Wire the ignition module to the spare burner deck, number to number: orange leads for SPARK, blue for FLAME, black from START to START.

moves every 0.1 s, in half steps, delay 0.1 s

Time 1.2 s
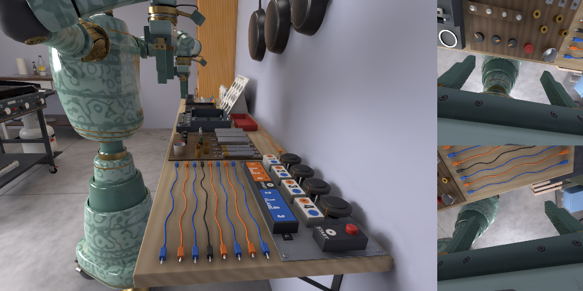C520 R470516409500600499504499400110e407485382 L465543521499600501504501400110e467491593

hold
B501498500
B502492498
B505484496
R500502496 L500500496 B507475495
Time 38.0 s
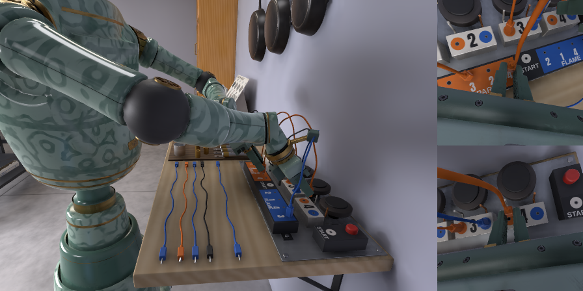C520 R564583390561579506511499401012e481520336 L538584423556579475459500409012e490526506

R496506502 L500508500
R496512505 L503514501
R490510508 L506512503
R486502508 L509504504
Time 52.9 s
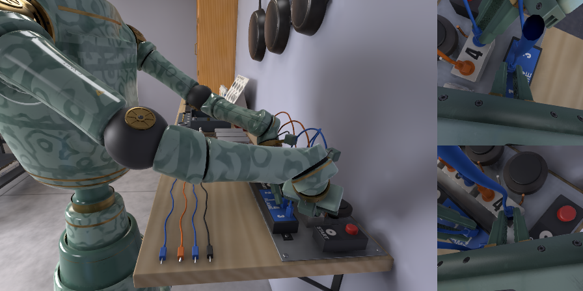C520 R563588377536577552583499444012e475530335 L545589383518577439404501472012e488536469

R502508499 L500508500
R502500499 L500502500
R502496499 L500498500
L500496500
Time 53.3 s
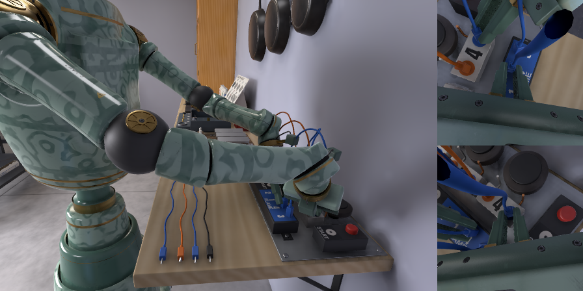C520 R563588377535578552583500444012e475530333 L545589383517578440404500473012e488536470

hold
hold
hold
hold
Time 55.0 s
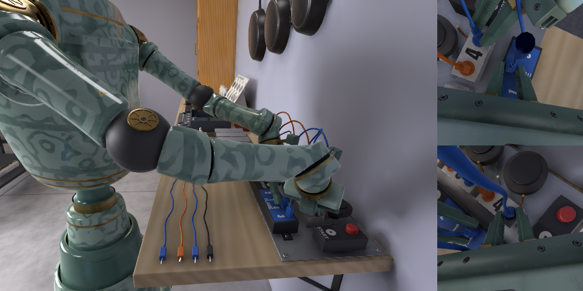C520 R563588377534579551583500444021e475529333 L545589383517579441404500473021e489536470

R468446463 L447460533504500500500
R457448459498500501500 L425462543513502502500
R451458461490496503500 L416468550523502505500
R451468465482492505500 L418476554531504506500
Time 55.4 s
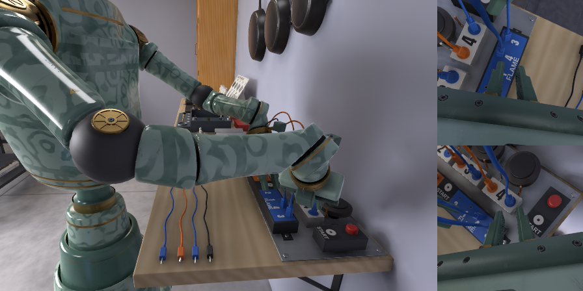C520 R558578370535579550583499444021e469527320 L535582390517581444404501473021e489537483

R452478471474490507500 L425484555534504509500
R452484474469488510500 L430488556534504509500
R448490476465488510500 L431492558536504508500
R446494477465486510500 L432494562536504508500
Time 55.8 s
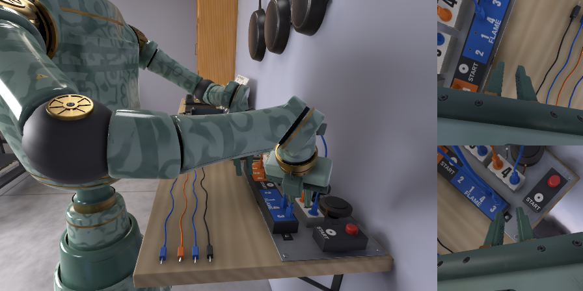C520 R548573363529588538586493450021e466522311 L519577401512592464403503475021e491532490

R444498481465486510500 L433496566534502509500
R443500479465488510500 L435498569534502509500
R442504481465488510500 L439502572534504509500
R442506481465488510500 L442504573533504507500
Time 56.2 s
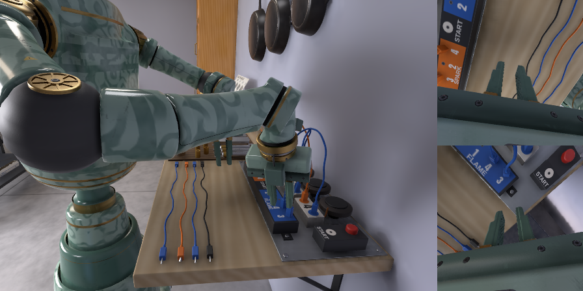C520 R536572358520597516591487461021e465517308 L506576415507599487403504478021e494525494

R441510484463488511500 L446506573533504507500
R442512486463488511500 L451508572534502509500
R443514488466486512500 L456510574536502508500
R446518489466486512500 L462512573536502508500
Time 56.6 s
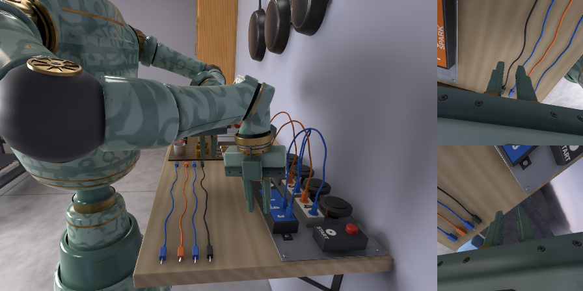C520 R524574354514599492595485472021e466514307 L494578430503599510402505481021e496518497

R449520489465488510500 L469514569534504509500
R452520492465488510500 L475516566534504509500
R455520493465488510500 L479516562533502507500e507490487
R458522493465488510500 L485518556533502507500e507494483
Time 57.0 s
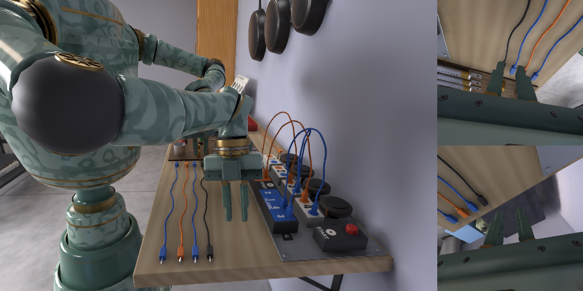C520 R513578352509594468598486485021e469513310 L488581445498594534401504485021e498513497

R463524495465488510500 L492518552533502507500e506494474
R469522497466488509500 L498518547533502507500e506494469
R474522498466488509500 L500520538533502507500e506500465
R478524498465488510500 L502520533532504505500e505506459
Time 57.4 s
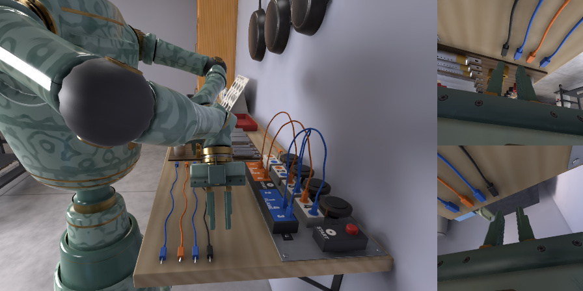C520 R505583351507584446599490497021e474513317 L486585456495583556401502487021e499512493

R483526498465488510500 L506522528532504505500
R488526500468488508500 L511524524531502506500
R491528500474490507500 L510528515523502505500
R494528501482494505500 L508528510515502503500
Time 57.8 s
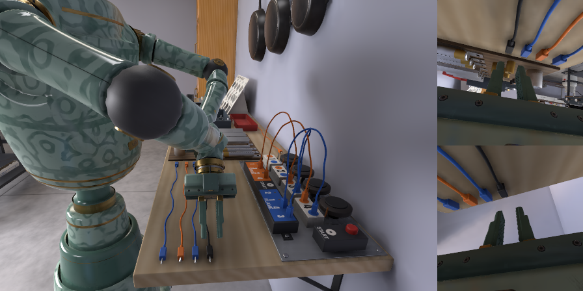C520 R502588350507568427600497508021e480516329 L487589463493567574401501490021e500514484

L503518505507502501500
R498504501
L500500500500500500500
hold
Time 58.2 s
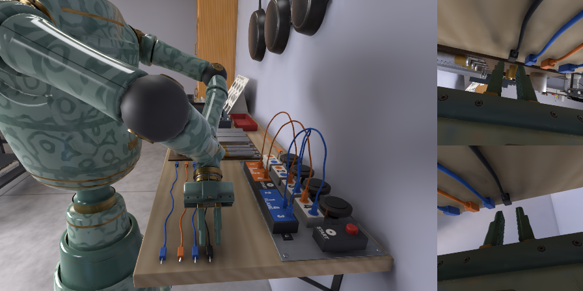C520 R501592351508562422599500510021e481518334 L488593464493561579400500491021e499517480

R500500500
R500502500 L499500498
R499510503 L499510498
R498520505499498498500 L501520497
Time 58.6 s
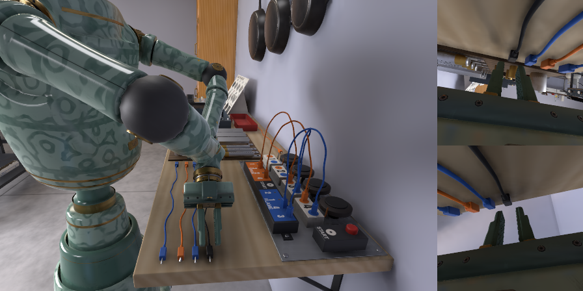C520 R501592350508562422599500510021e481519334 L488593464493561579400500491021e499517480

R497520504 L502520499500502500500
R500516500 L500514500
R500510500 L498508501
L500504500
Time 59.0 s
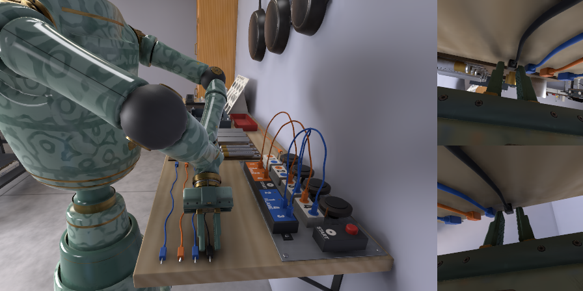C520 R501596351509561422599500511021e480522335 L489597464493561579400500491021e497520479

L500502500
hold
R498500501500500500479 L497500499500500500479
hold
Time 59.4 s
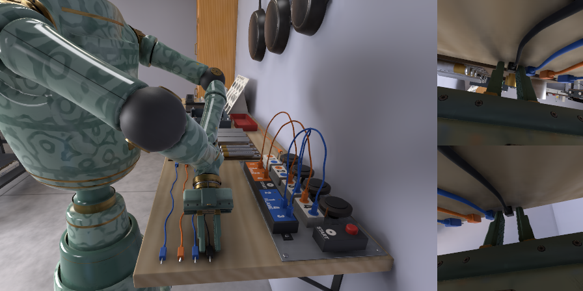C520 R501597351509562422599500511021e480522336 L489598464493561579400500492021e497521479

hold
L500500500
hold
R503484501502502499500 L502484499499498498500
R507460501504504498500 L505460497496498497500e511470512
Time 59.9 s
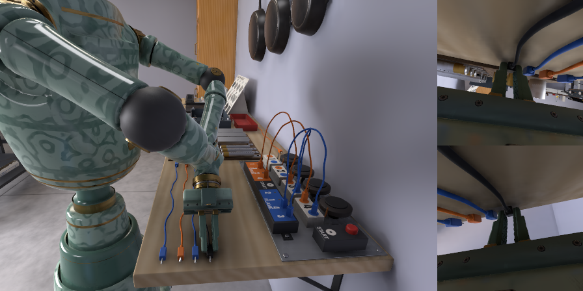C520 R501597351509561422599500511012e480522336 L488598464493561579400500492012e497521479

R517446502510508492500 L510446490490494494500
R524444503517516486500 L515444485481490490500
R530448502522522481500 L517448481476488486500
R534454500525524479500 L518454479475488484500
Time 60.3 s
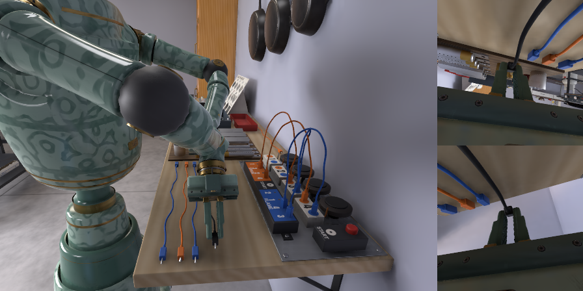C520 R504587352508567426600494505012e481514332 L491588462493568573401504487012e500513483

R536458499525524479500 L521458475474488485500
R539460497525522479500 L521460472474486485500
R544460497525522479500e484488466 L524460469474486485500e498480530
R546462497525522479500 L525460466474488485500e496486527
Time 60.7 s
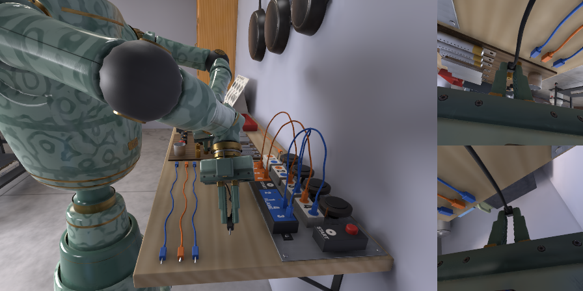C520 R512578351507578438597480485012e480508324 L495579456495581558404511476012e501505491

R546464497525524479500 L526462463474488485500
R551464497524524478500 L526464461474486485500
R551466497523522479500 L528466460475486484500
R553468496523522480500 L529468457475488484500
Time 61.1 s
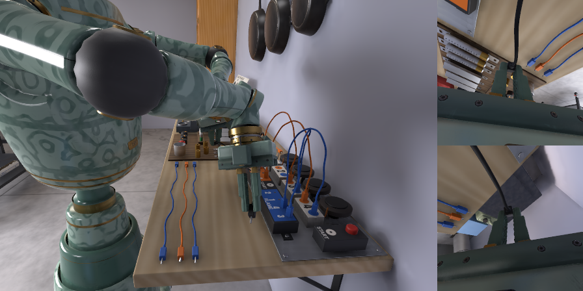C520 R522570351510588453589471464012e477506318 L501571449500591541408516464012e500502496

R553470496525522479500 L531470456474488485500
R551474497525522479500 L532474458474488485500
R550478500524522478500 L530478459474488485500
R548482501524522478500 L529482457473488483500
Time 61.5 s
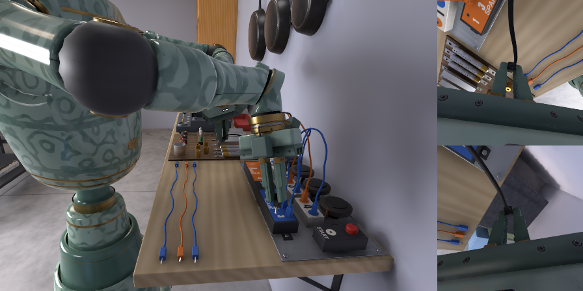C520 R534564350516593467576467444012e475505315 L508565439508597524414519453012e500501498

R546484500525522479500 L530486459473486483500e495524507
R544488501525524479500 L529488461474486485500
R543492504525524479500 L529492461474488485500
R540496506524522478500 L530496463473488483500
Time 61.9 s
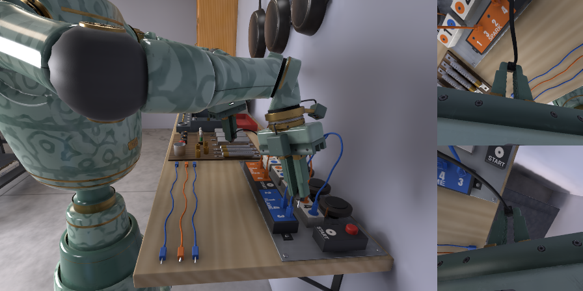C520 R544561350526595481560469427012e474506314 L514562430517598506421518441012e499504500

R535500506524522478500 L527502467473488483500
R533506507525522479500 L526506468473488483500
R531510511527522478500 L527510470474488485500
R527512512525522479500 L526512472474488485500
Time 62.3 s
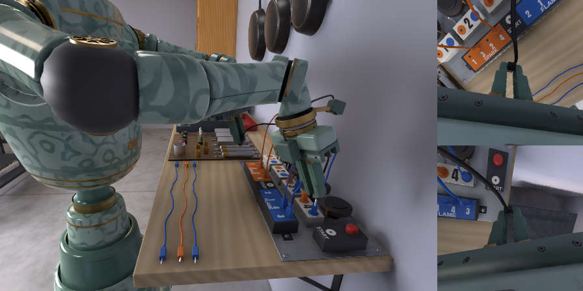C520 R552561352538592493542476413012e472509313 L520562423529595489429514431012e497511501

R526516513524524478500 L525516475473486483500
R524520514524524478500 L526520477473486483500
R522526515525522479500 L529528477474488485500
R524534519525520479500 L533536477475488484500
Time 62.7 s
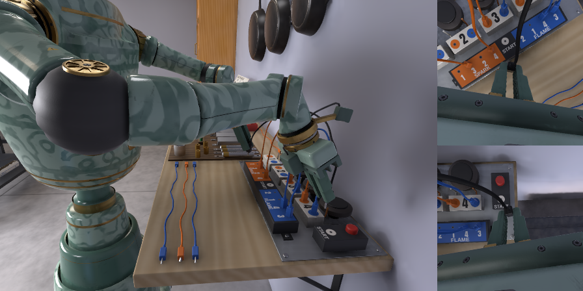C520 R558565354551586501523488404012e470515312 L526566417541588475438507422012e494519503

R526548522519516485500 L540550478479490486500
R529562523510510490500 L546562480486494492500
R527560520504506495500 L543560488
R520546512 L533548493
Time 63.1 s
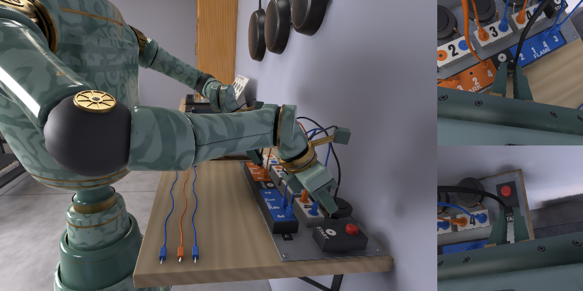C520 R564575359561579506511499401012e469523316 L535576412551579466444500417012e490529502

R510526506 L518528499
R503510501
L500502500
hold
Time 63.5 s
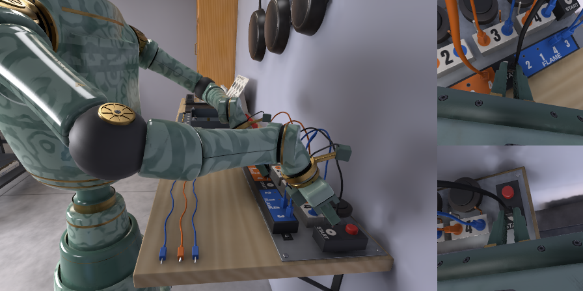C520 R567582360561579506510500401012e471526321 L539583412551579466444500417012e489531499

hold
hold
hold
hold
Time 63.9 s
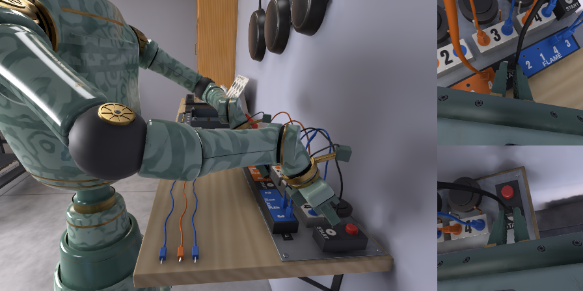C520 R567582360561579506510500401012e471526321 L539583412551579466444500417012e489531499

R496506500 L500506500
R493512499 L503512501
R493510499 L507510501
L508504502
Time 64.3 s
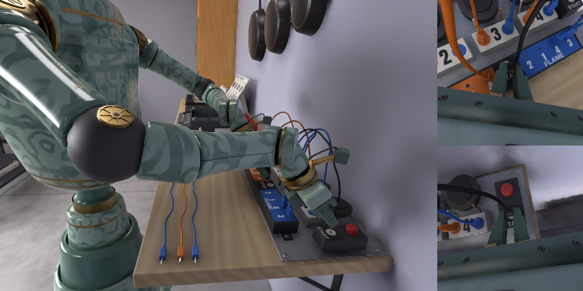C520 R566583360561579506510500401012e470527321 L540585412551579466444500417012e489532499

L506500503
L504500503
R504504500 L504504498
R507514501 L504512495
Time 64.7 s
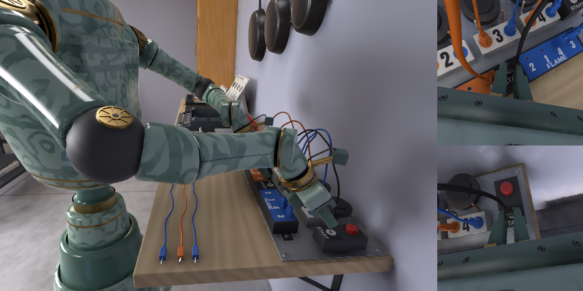C520 R566584360561579506510500401012e470527321 L541585412551579466444500417012e489531499

R504526500 L502524499
R500534500 L498534501
R499536498 L498538501
R499536498500500500500 L498538501
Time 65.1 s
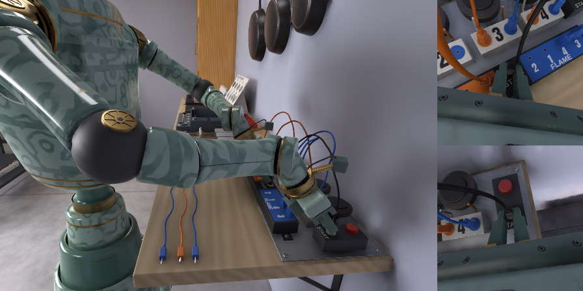C520 R566588360562578506510500401012e470529323 L542589412552578466444501417012e488533498

R499534498 L498532501
R499532498
R499520498 L497520499
R499508498 L497506499
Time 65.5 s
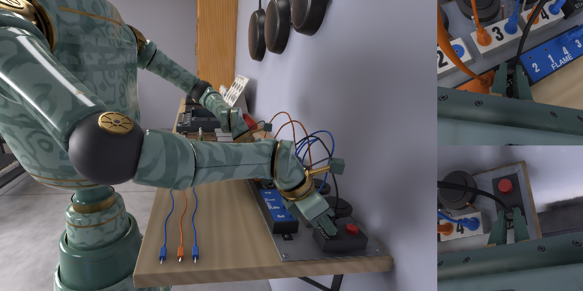C520 R566588360564577506510500401012e470530323 L542589412553577465444500417012e487534498

R499500498e508488498 L497500499
R499496498 L497496499
L496494500
R499496498
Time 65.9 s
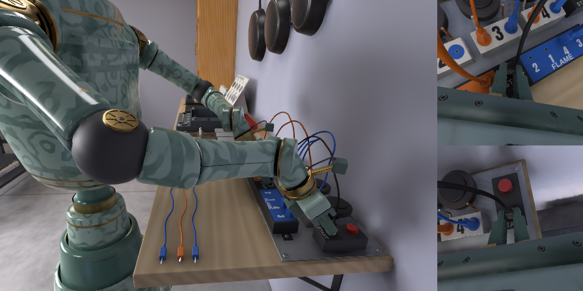C520 R566588360561579506510500401012e470528322 L542589412551579466444500417012e488534497

hold
hold
L498498501
hold
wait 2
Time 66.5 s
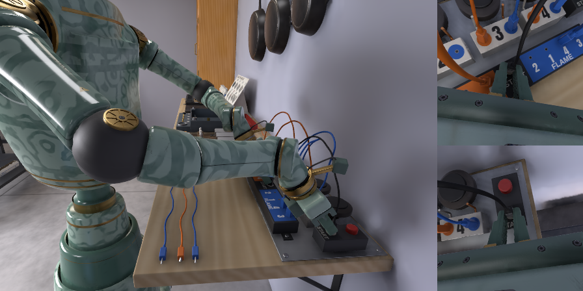C520 R566588360561579507511500401012e470528322 L542589412551579466444500417012e488534497

R499496498500500500510 L498498501500500500510
R499496498500500500509 L498498501500500500509
hold
hold
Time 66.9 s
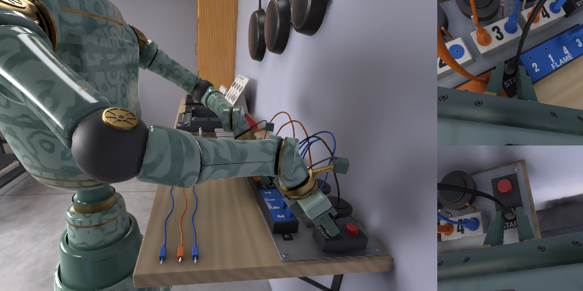C520 R566588360561579507511500401021e470528322 L542589412551579466444500417021e488533498

R494492501 L495494503
R478472498 L484478509
R459452493 L473462517503502501500
R440442487498498501500 L459456529509504504500
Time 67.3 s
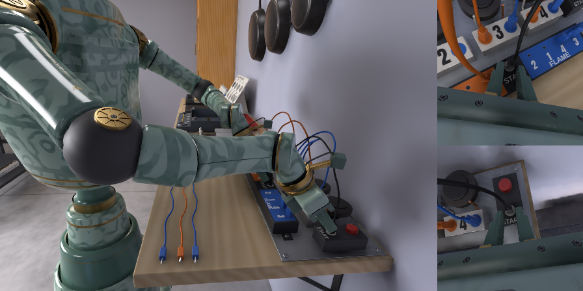C520 R564584359561579506510500401021e469527320 L540586413551579466444500417021e488533499

R432446485494494506500 L450460534516508509500
R436460487488488511500 L450470534524512514500
R441476489481484515500 L454480532530514518500
R447486490477480520500 L458488532530514518500
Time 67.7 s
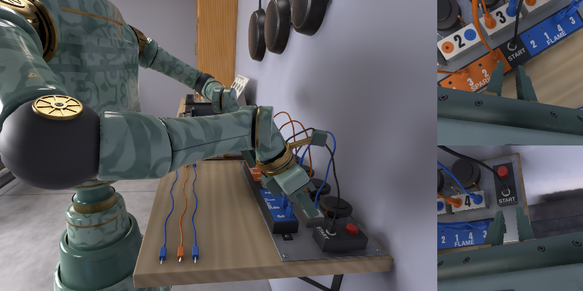C520 R551574356557582505516495401021e463522309 L530579420543586474438507421021e489528505

R451490490475478521500 L460492531527512517500
R451492493476476522500 L458494532525512516500
R448494492476476522500 L456494533525512516500
R445498491474476523500 L456496536526512515500
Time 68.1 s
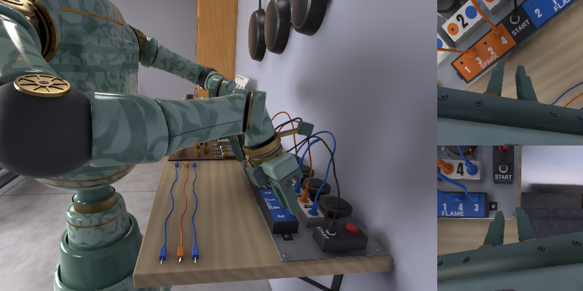C520 R540572354545589498533481408021e463517306 L522577427531594487430513430021e492522505

R444502494473476522500 L454500537526512515500
R444502494475476521500 L452502538525512516500
R444504494476478522500 L452502538525512516500
R444506494474478523500 L450504538526512515500
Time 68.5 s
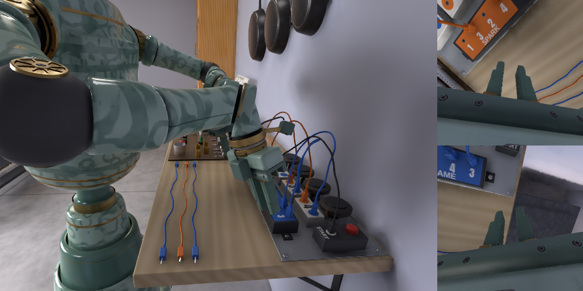C520 R529572353533594487552471419021e463514305 L512577434520598502423517439021e494517505

R444508494474476523500 L450504538526512515500
R445510496476476522500 L452506538525510516500
R446512497475476521500 L453508539526510518500
R448516496473478522500 L455510538526512515500
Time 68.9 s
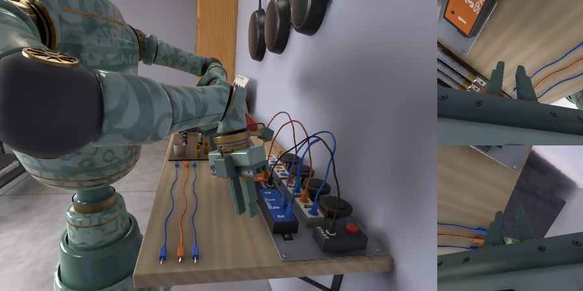C520 R518574351521594475569467435021e465512305 L503577442510598519416519449021e496513504

R450516496473478522500 L457512537526512515500
R452516496476478522500 L457512535525512516500
R455516497476478522500 L461514533525512516500
R461516499475478521500 L464514531526512513500
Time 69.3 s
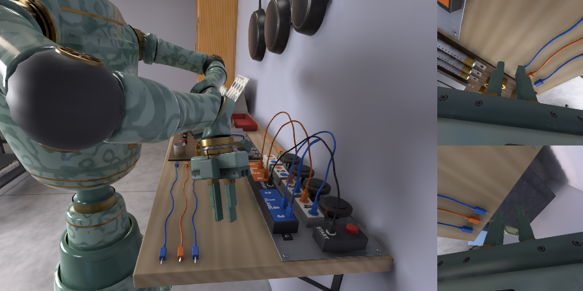C520 R507577350512591460583468454021e468512308 L493580450502593536410517460021e497510501

R465518499475478521500 L467514532526512513500
R467520498475478521500 L471516530524510514500
R470520498475478521500 L473516526525510516500
R472518499477478521500 L474516523525512516500
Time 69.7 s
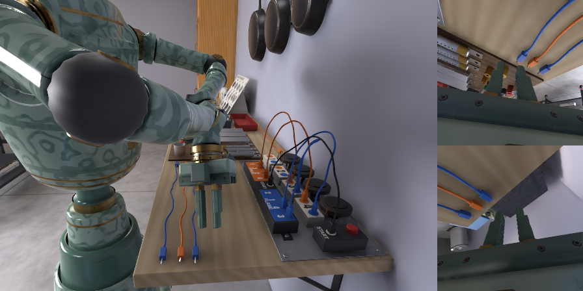C520 R500581350508583445593474475021e472512314 L487583457497585552405514471021e499510496

R477518499477478521500 L477516521524512514500
R481520499475476521500 L482518517524512514500
R485520501475476521500 L485518515524512514500
R487520500475478521500 L487520514524512514500
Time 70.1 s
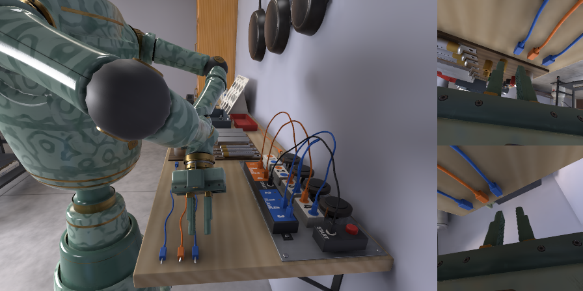C520 R496586350506573432599487495021e477513322 L483587461493574567402507482021e500511488

R491524500478480519500 L491522512523510513500e495526462
R494528501483484514500 L493528508517508511500
R496526500489490508500 L496526505511506508500
L499514503
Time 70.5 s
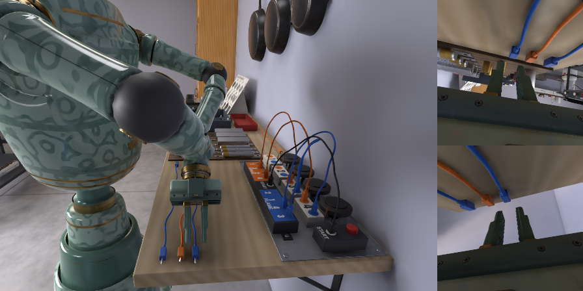C520 R494591350508563422600499509021e480517331 L481592463492562578401500489021e499517480

R498504501
R498500501500500500500
hold
hold
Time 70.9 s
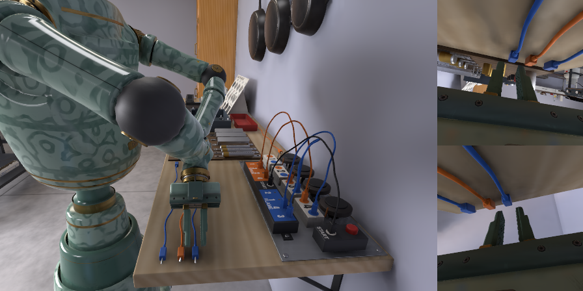C520 R494592350508562422599500510021e480519332 L481594463492562578400500490021e498518479

R499508503 L499508498
R497518504500498500500 L498516496502502499500
R497520504 L496520497
R498516501 L497516499
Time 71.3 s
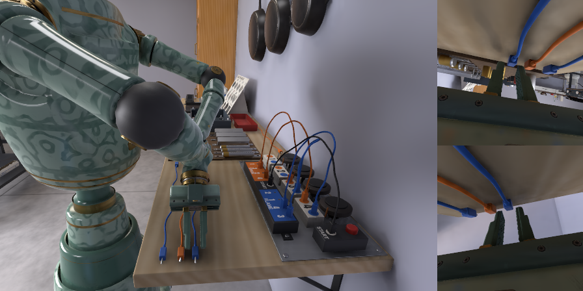C520 R494595350508561422599500511021e480520333 L481596463493561579400500491021e498520478

R500510500 L500510500
R500504500
L500502500
R498500501
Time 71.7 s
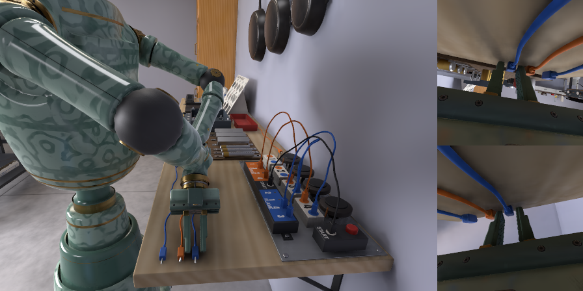C520 R494597350509561422599500511021e479523333 L481598463493561579400500491021e497522478

R500500500500500500479 L498500501500500500479
hold
hold
hold
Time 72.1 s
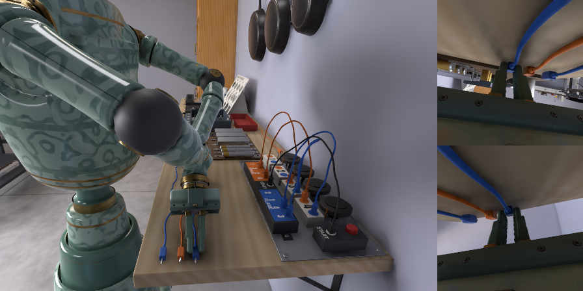C520 R494597350509561422599500511012e479523333 L481598463493561579400500491012e497522478

R501486502502500499500 L502486499498500501500
R504464503504502498500 L506462499496500500500
R512448505511506494500 L517442498490500499500e516452530
R519442510520512491500 L530432497480500497500
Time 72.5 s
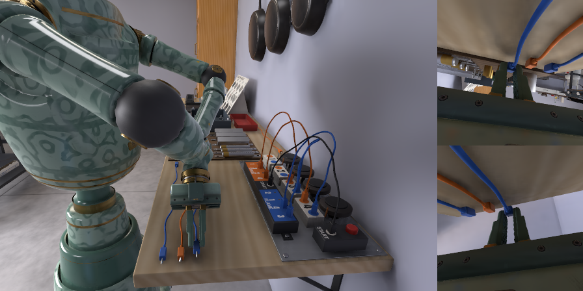C520 R495592351509563423599499510012e480520333 L482593463493563577400500491012e498519479

R525444512527516487500e491466455 L539432497471500497500
R527448512529518486500 L545438498469500497500
R530454513531518485500 L549442498469500497500
R535454515531516485500 L555442497469500497500
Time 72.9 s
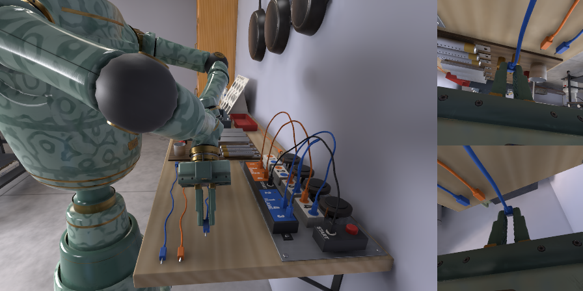C520 R500581353507577436599489497012e479512324 L491579462495578562400500491012e500508492

R539456517531516485500 L560442497466500496500e481484574
R541458521531518485500 L564444497466500496500e478492569
R542460523531518485500 L568446495468500495500e479496557
R542460523531518485500 L570450494469500497500
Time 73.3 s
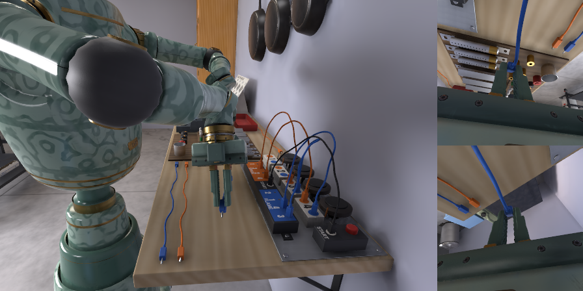C520 R508571358508589455596481481012e476508317 L504567461496591541400500491012e497503508

R542464523531516485500 L569454492469500497500
R542468527533516485500 L570456491466500496500
R541472530533518485500 L569460489466500496500
R541476530531518485500 L566468487468500495500
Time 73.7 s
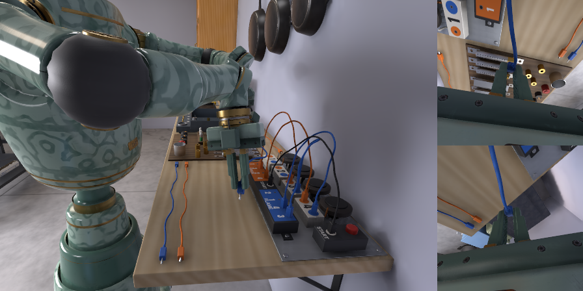C520 R517564363513596475591478464012e473507314 L519558459498598518400500490012e493504516

R540482531531516485500 L564474483468500495500
R536486533531516485500 L560482481468500495500
R535490535533518485500 L557488478466500496500
R533496539533518485500 L553496476466500496500
